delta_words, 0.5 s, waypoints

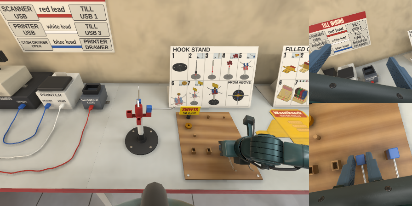R 265 496 302, 0 84 54, 100 0 -1, 22. L -362 95 275, 18 7 98, 88 44 -19, 110. Base. Head 0 42. Camera 541, 0 67 74, 100 0 0

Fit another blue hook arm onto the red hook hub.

R up 15 close 22 L right 0 B500500500 E501500
